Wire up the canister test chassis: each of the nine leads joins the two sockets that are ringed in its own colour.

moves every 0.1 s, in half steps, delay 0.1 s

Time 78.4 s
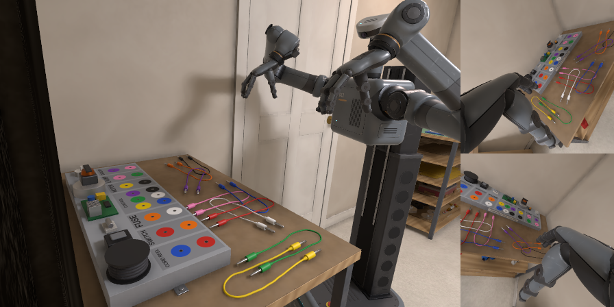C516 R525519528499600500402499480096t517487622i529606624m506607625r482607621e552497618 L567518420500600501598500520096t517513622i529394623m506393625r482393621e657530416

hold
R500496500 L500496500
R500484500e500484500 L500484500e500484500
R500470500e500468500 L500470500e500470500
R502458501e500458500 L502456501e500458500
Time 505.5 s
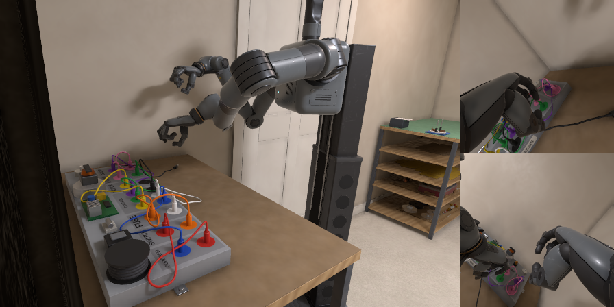C516 R446518532468584455449445433009t517529608i526564609m506544575r487540567e526554604 L442566501468594493594533512009t517472608i526436609m506456575r487460567e511500426

L496528568532496482500
L497540562532496482500
L498550557533496480500
L498560546531498479500
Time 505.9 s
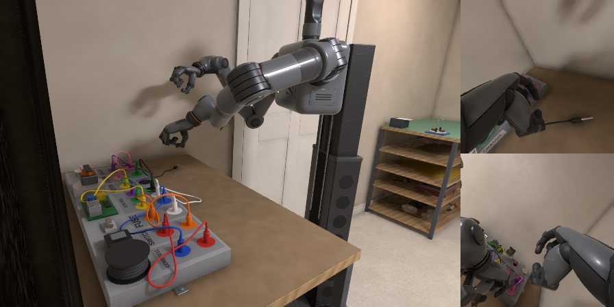C516 R446518532468584456449445433009t517529608i526564609m506544575r487540567e527554604 L442573517481597516597516520009t517472608i526436609m506456575r487460567e509507432

L498566534530498478500e504536517
L499566525528496482500e507534516
L501562522522498483500
L502542513513498490500
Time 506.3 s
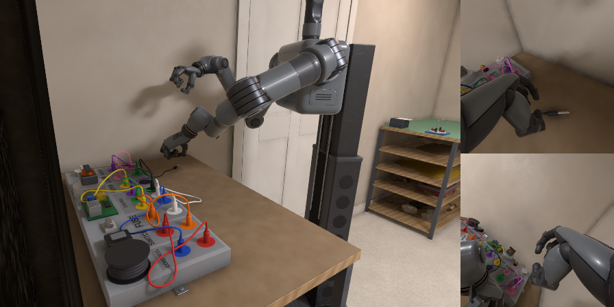C516 R446518532468584456449445433009t517529608i526564609m506544575r487540567e527554604 L442588527497592539597493524009t517472608i526436609m506456575r487460567e510515437

L501522506
hold
hold
L501500498
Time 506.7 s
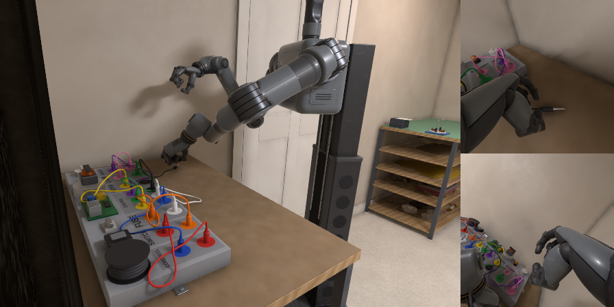C516 R446518532468584455449445433009t517529608i526564609m506544575r487540567e527554604 L443592528499591542596489524009t517472608i526436609m506456575r487460567e510519439

hold
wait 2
L495518509500506500500
L492534516500510500500
L492540516500510500500
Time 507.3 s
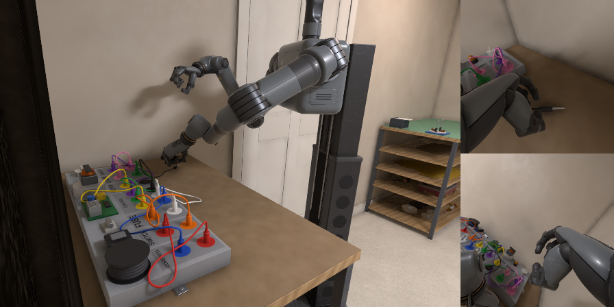C516 R446518532468584455449445433009t517529608i526564609m506544575r487540567e527554604 L442594529500591542597489523009t517472608i526436609m506456575r487460567e510520440

L494534510500508500500
L498526503
L501520498e499506506
L503512499
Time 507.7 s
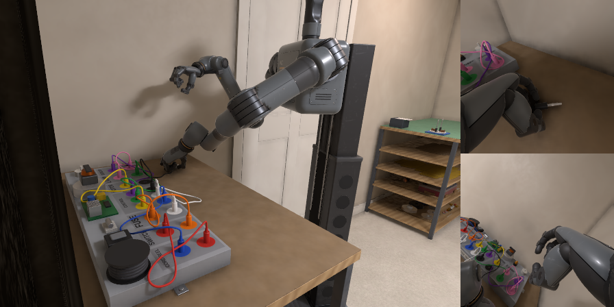C516 R446518532468584455449445433009t517529608i526564609m506544575r487540567e527554604 L441601531503591542598489517009t517472608i526436609m506456575r487460567e510523444

L500504500
hold
hold
Lt500496500i500504500
hold
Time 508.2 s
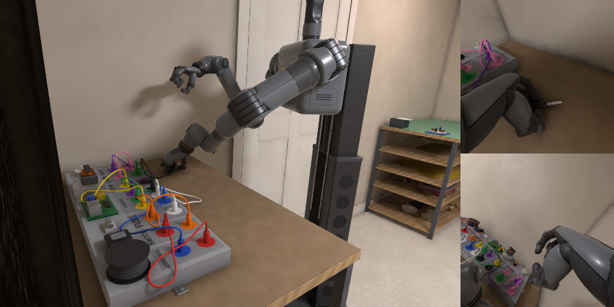C516 R446518532468584455449445433009t517529608i526564609m506544575r487540567e527554604 L441602531502591542598489517009t517472607i526436608m506456575r487460567e510523444

Li500504500
Li500504500
Li500504501
Lt500498501i500504501
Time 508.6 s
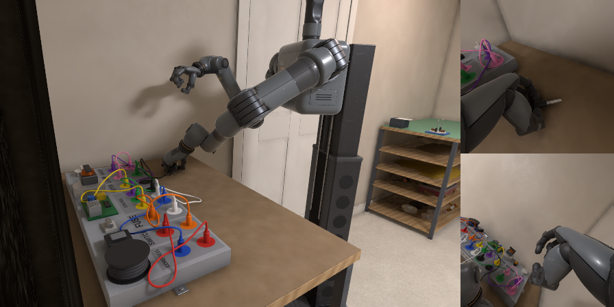C516 R446518532468584455449445433009t517529608i526564609m506544575r487540567e527554604 L441602531502591542598489517003t518468607i525440608m506456575r487460567e510523444

Lt500498499i500503499
Lt501490496i499510495m500500497r500500498
Lt502483492i499515490r500500497
Lt502482491i499516489m500500497r500500497
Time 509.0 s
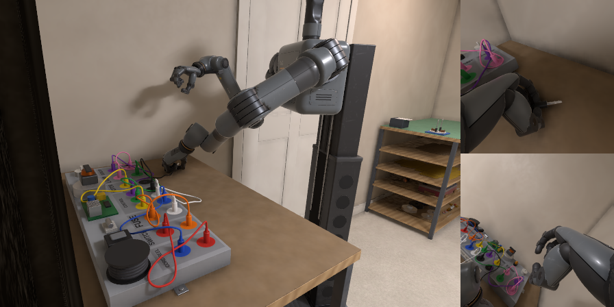C516 R446518532468584455449445433009t517529608i526564609m506544575r487540567e527554604 L441602531502591542598489517001t518468607i525443609m506456574r487460566e510523444

Lm500500497r500500497
Lt503483492i499515490m500500497r500500497
Lm500500497r500500497
Lm500500497r500500497
